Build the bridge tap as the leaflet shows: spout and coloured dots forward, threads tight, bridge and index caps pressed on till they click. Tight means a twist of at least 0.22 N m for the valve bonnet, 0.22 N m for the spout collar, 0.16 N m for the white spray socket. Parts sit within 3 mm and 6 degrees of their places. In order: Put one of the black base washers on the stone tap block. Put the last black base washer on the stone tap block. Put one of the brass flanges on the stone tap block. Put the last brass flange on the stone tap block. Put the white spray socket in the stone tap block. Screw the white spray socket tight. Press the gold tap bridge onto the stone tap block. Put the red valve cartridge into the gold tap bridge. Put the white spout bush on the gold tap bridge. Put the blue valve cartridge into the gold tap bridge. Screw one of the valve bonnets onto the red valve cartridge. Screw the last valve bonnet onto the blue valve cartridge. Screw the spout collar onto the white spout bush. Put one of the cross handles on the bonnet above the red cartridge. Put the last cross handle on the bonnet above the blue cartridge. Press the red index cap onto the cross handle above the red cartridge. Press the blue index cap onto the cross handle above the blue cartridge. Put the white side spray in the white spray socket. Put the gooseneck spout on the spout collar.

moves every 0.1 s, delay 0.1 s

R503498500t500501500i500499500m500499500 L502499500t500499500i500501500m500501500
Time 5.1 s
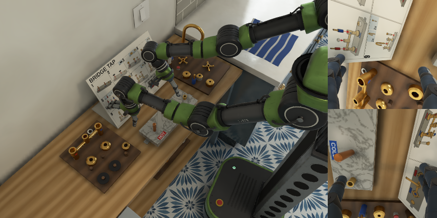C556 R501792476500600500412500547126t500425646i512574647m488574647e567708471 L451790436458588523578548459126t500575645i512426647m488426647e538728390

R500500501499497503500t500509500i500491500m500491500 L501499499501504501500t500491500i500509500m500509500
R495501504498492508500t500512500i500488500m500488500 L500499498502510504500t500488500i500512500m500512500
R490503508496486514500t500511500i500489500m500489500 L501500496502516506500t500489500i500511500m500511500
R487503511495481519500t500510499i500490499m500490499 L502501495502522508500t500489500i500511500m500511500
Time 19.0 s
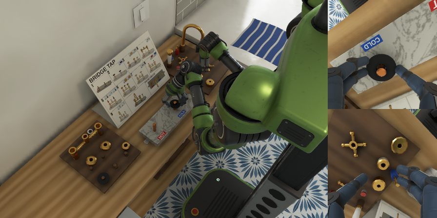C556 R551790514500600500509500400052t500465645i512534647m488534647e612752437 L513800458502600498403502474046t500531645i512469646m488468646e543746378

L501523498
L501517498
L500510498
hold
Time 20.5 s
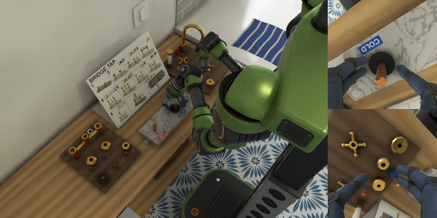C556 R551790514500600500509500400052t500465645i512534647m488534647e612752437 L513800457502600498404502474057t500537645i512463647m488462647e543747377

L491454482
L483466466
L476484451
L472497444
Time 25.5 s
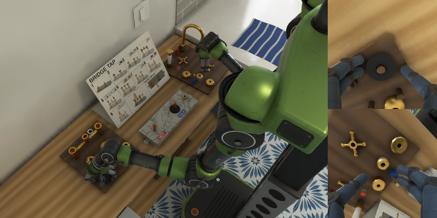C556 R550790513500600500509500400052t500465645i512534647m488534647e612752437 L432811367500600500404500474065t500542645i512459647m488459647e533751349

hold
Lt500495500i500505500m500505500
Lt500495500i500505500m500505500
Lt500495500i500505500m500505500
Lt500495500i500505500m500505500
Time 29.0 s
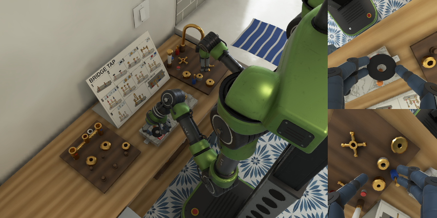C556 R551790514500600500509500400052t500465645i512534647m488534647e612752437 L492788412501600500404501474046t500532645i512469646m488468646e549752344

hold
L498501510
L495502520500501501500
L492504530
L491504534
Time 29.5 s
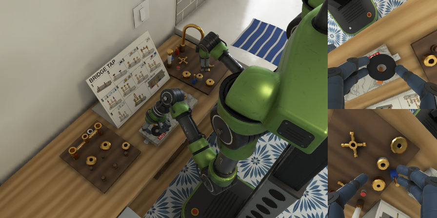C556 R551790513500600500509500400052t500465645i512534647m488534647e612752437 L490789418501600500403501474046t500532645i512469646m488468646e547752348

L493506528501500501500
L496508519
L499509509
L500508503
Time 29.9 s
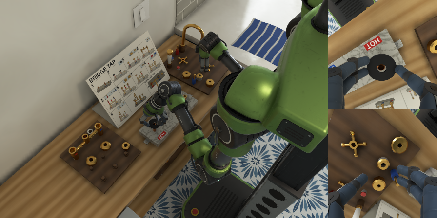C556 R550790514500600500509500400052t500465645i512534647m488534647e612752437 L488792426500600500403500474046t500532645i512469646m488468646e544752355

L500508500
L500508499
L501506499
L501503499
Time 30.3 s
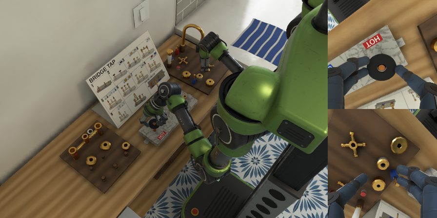C556 R551790514500600500509500400052t500465645i512534647m488534647e612752437 L488795427500600501403500474046t500532645i512469646m488468646e544752354

hold
hold
hold
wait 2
L500499498
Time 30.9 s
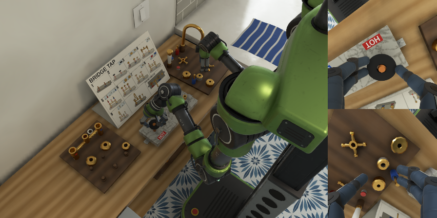C556 R551790514500600500509500400052t500465645i512534647m488534647e612752437 L488795426500600501403500474046t500532645i512469646m488468646e544752354

hold
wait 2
L500509499499500500500
L500518499
L501526499
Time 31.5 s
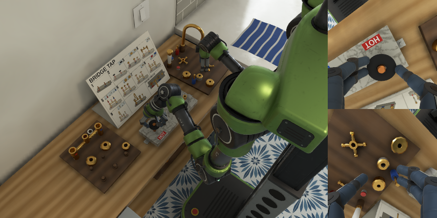C556 R551790514500600500509500400052t500465645i512534647m488534647e612752437 L488799426500600500403500474046t500532645i512469646m488468646e544752354

L501527499
L501523498500499501500
L501517498
L501510498
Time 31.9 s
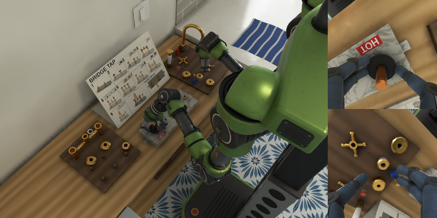C556 R551790514500600500509500400052t500465645i512534647m488534647e612752437 L488807426499600500404499474046t500532645i512469646m488468646e544752354

L500504499500500500500
hold
hold
Lt500491498i500507499m500507499
L500499499t500497500i500502500m500503500
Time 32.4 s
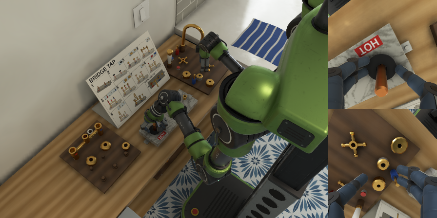C556 R551790514500600500509500400052t500465645i512534647m488534647e612752437 L488807426500600499404500474047t500532645i512469647m488467646e544752354

L500498499t500501500i500499500m500499500
L501496499t500502500i500498500m500498500
L501487499t500503500i500497500m500497500
L501476499t500504500i500496500m500496500
L500462499t500507500i500493500m500495500
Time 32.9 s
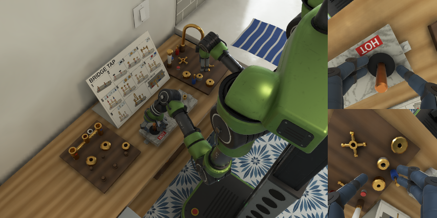C556 R550790514500600500509500400052t500465645i512534647m488534647e612752437 L488803426499600500404499474053t500535645i512466647m488465647e544752354

L497453498
L485456494499499501500m500497500
L470468489499497501500
L456487485499495502500
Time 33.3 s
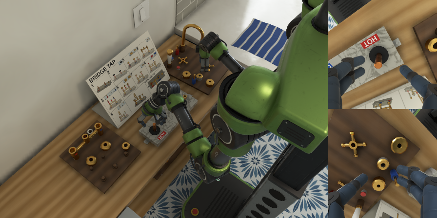C556 R551790514500600500509500400052t500465645i512534647m488534647e612752437 L484789425499600499404499472063t500540645i512461647m488461646e542752356

L448502482499494503500
L445511480499494503500
L445514480499494503500
L445515480499494503500
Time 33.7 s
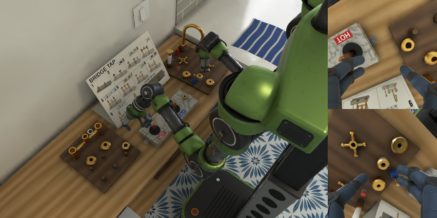C556 R550790514500600500509500400052t500465645i512534647m488534647e612752437 L462792418496600498407496465063t500541645i512460647m488460646e537751359

L445515480499494504500
L445515480499494504500
L445515481499495504500
L446515482499495504500
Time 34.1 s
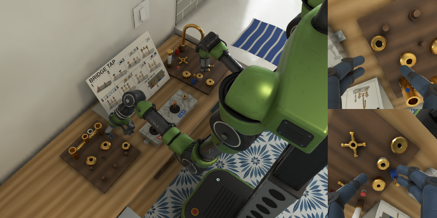C556 R551790514500600500509500400052t500465645i512534647m488534647e612752437 L443797411493600496409492458063t500541645i512460647m488460646e529749363

L451517483499495503500
L466520487
L481522492500498502500
L494516496
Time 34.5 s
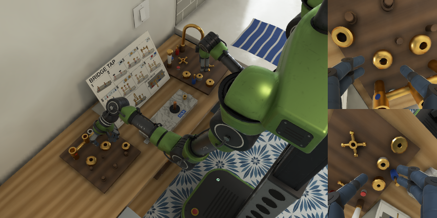C556 R550790514500600500509500400052t500465645i512534647m488534647e612752436 L431804408491599495411490455063t500541645i512460647m488460646e521746366

hold
hold
hold
hold
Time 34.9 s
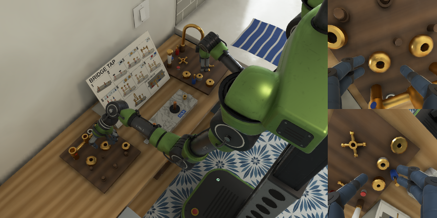C556 R550790514500600500509500400052t500465645i512534647m488534647e612752436 L431806407490599495411489455063t500541645i512460647m488460646e521746366

Lt500501501
Lt500506502i500495501m500495501
Lt500516503i500484502m500484502
Lt500526502i500475502m500475502
Lt500524500i500475500m500475500
Lt500519497i500481498m500481498
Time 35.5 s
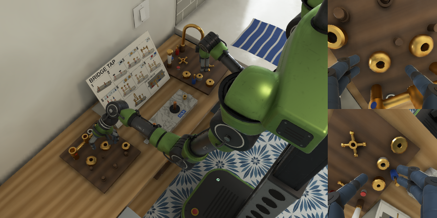C556 R550790514500600500509500400052t500465645i512534647m488534647e612752436 L431806407490599495411489455102t500561648i512442649m488442649e521746366

Li500488497m500488497
Li500494498m500494498
hold
Lt500496500i500504500m500504500
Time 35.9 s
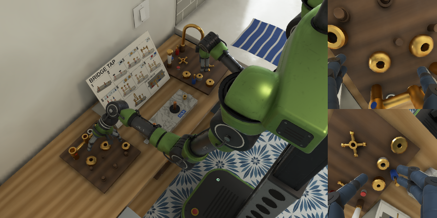C556 R550790514500600500509500400052t500465645i512534647m488534647e612752436 L431806407490599495411489455126t500574645i512427646m488427646e521746366

L501501500t500488500i500512500m500513500
L501502500t500488500i500512500
L501503500t500489500i500511500m500511500
L500503500t500489500i500511500m500511500
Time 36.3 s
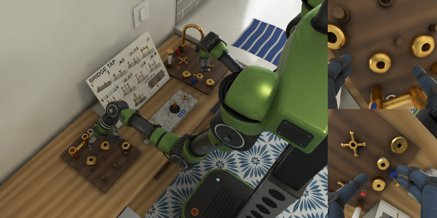C556 R550790514500600500509500400052t500465645i512534647m488534647e612752436 L431807407490599495411489455105t500562646i512439647m488440647e521746366

L500503500500500499500t500489500i500511500m500512500
L501503500t500489500i500511500m500512500
L501504499t500489498i500511498m500512497
L501504499t500489494i500512494m500512492
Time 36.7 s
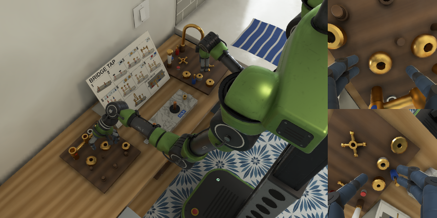C556 R550790514500600500509500400052t500465645i512534647m488534647e612752436 L431808408491599495411490455074t500547645i512454646m488456645e520746367

L501504499t500488489i500512489m500512487
L501505500t500494493i500506493m500505493
L501511500t500495493i500504493m500503493
L501518500t500499500i500499500m500500499
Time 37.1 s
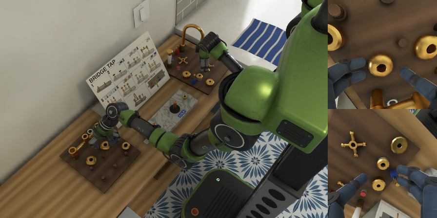C556 R551790514500600500509500400052t500465645i512534647m488534647e612752436 L431811408491599495411490455055t500537635i512465636m488465635e520746367

L501519499t500496499i500503499m500503499
L501516499t500499500i500501500m500501500
Lt500495498i500504500m500503499
Lt500493497i500505500m500505499
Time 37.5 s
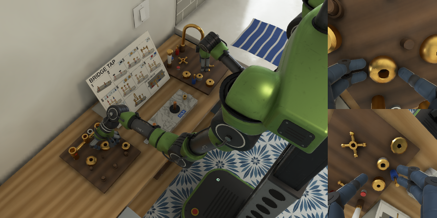C556 R551790514500600500509500400052t500465645i512534647m488534647e612752436 L431814408492600495411490455049t500534635i512467633m488468633e519745367

Lt500491496i500506500m500505498
Lt500503498i500499501m500497501
Li500497501
L500506497t500507499i500496502m500495502
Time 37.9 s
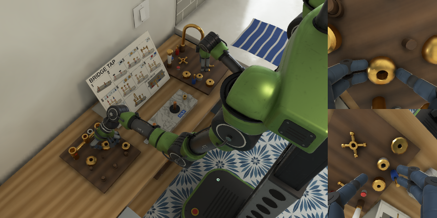C556 R551790514500600500509500400052t500465645i512534647m488534647e612752437 L431815408492600495411491455049t500534632i512468632m488468632e519745368

Lt500503499i500496502
Lt500496497i500503499m500502499
Lt500494497i500505499m500504499
Lt500494498m500505499
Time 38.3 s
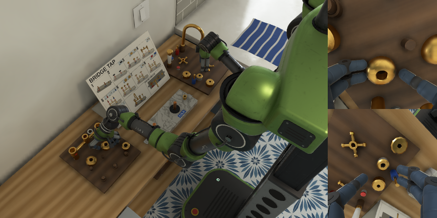C556 R551790514500600500509500400052t500465645i512534647m488534647e612752437 L431815408492600496411491455045t500532629i512470630m488469630e519745367

Lt500496500i500505501m500505501
Lt500499500i500500501m500499501
Lt500495498i500502500m500502500
Lt500490496i500506499m500506499
Lt500487494i500509498m500509498
L500502498
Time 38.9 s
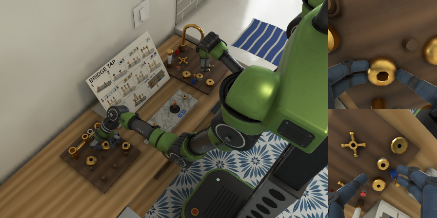C556 R551790514500600500509500400052t500465645i512534647m488534647e612752437 L431816408491600495411490455040t500528628i512471629m488471629e519745367

L501498498i500510498m500510498
L501493499500500500500
L501489500
L501486501500500500500
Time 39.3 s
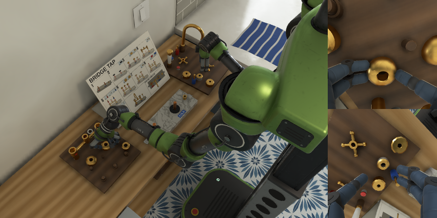C556 R550790514500600500509500400052t500465645i512534647m488534647e612752437 L431814408492600495411491455039t500528628i512472630m488471630e520745367

L502490500
L502494500
hold
hold
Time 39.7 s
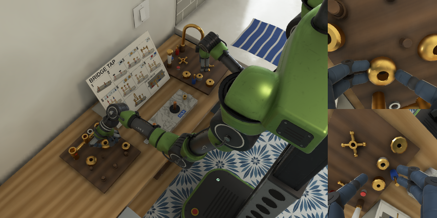C556 R551790514500600500509500400052t500465645i512534647m488534647e612752436 L431812408492600495411490455039t500528628i512472630m488471630e520745367

hold
L500491499
L502483500
L510480505
L520481511500501500500
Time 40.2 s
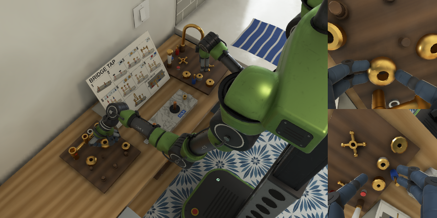C556 R550790514500600500509500400052t500465645i512534647m488534647e612752436 L431808408492600495411490455039t500528628i512472630m488471630e521746367

L532485518
L540487523500502500500t500490497
L547489527500502500500
L551488530500503500500
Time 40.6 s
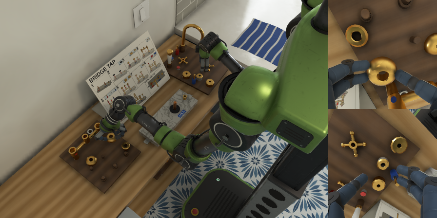C556 R551790514500600500509500400052t500465645i512534647m488534647e612752436 L442803415491600495411490456039t500528628i512472630m488471630e527748366

L554488531
L554488532500503500500
L554488531
L553488532500503499500
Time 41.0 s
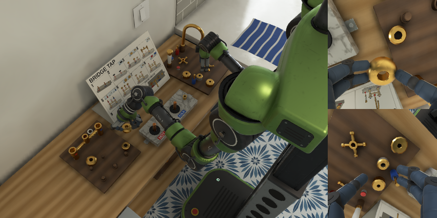C556 R551790514500600500509500400052t500465645i512534647m488534647e612752437 L461799426491599495409489459039t500528629i512472630m488471630e534749366

L553488531500503499500
L554488531
L554488531500502500500
L554488532500503500500
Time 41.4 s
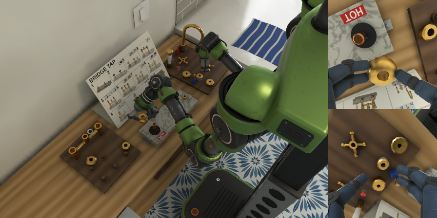C556 R551790514500600500509500400052t500465645i512534647m488534647e612752437 L482795439490599495408489462039t500528629i512472630m488471630e538749369

L553488532
L553488531500503499500
L550489529
L547489527500502499500
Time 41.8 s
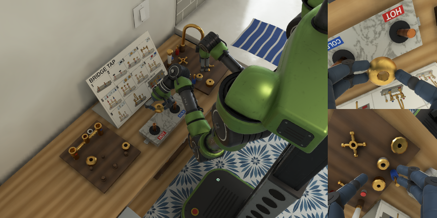C556 R551790514500600500509500400052t500465645i512534647m488534647e612752437 L500791450490599495407489465039t500528629i512472630m488471630e542747375

L540493523500502500500i500509496m500509496
L533498518
L521506511
L510512505501501499500
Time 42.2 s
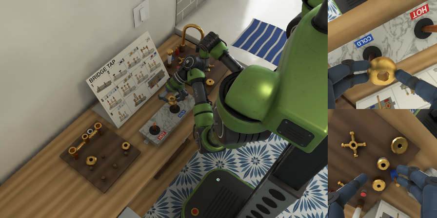C556 R551790514500600500509500400052t500465645i512534647m488534647e612752437 L513790457490599495406489467039t500529629i512472630m488472630e544746380

L503511500
hold
L500501498
hold
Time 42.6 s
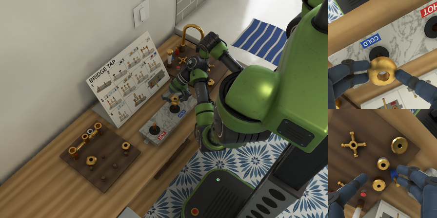C556 R551790514500600500509500400052t500465645i512534647m488534647e612752437 L513793458490599496406490468039t500529629i512472630m488472630e545746380

hold
L501501500499500500500
L500503500
L500505500
L500506499499500500500
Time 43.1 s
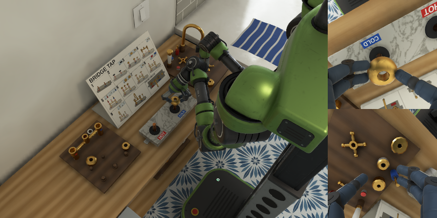C556 R551790514500600500509500400052t500465645i512534647m488534647e612752437 L513794458491599495406489468039t500529629i512472630m488472630e545745381

L500506498
L501508498
L501515498
L501522499
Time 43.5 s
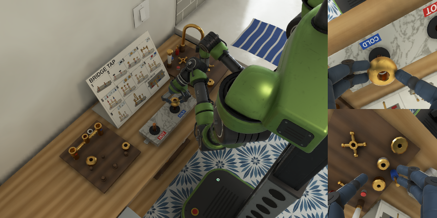C556 R551790514500600500509500400052t500465645i512534647m488534647e612752437 L513797458491599494406489468039t500529629i512472630m488472630e545745381

L500527499
L500528499
L500524498
L500518498
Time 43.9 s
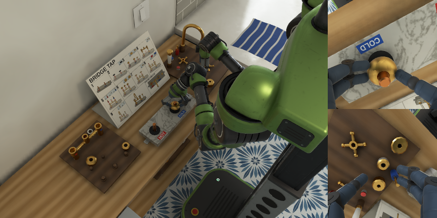C556 R551790514500600500509500400052t500465645i512534647m488534647e612752437 L513807458491599494406489468039t500529629i512472630m488472630e545745381

hold
Lt500490497i500510495
hold
L500501499
